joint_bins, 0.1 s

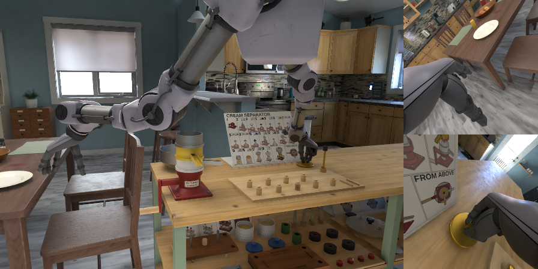R joints -48 45 43 39 -29 122, -199 -779 831, 0 0 -100, -71 -71 0, 9, tips 15 34 124, 21 57 125, 5 58 125, -11 40 63, -27 38 57. L joints 34 -19 55 157 54 -167, 641 -27 946, 0 0 -100, -100 0 0, 96, tips 15 12 123, 26 -105 124, 5 -106 125, -16 -106 122, -40 -102 103. Torso joints 611. Base. Camera 9 734 1241, 22 -96 -19, -97 -23 0

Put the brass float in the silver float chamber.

128 128 128 128 128 128 0 128 128 128 128 128 128 128 128 128 128 128 127 128 128 127 128 128 128 128 128 128 255 128 128 128 128 128 128 128 128 128 128 128 128 128 128 128 128 128 128 128
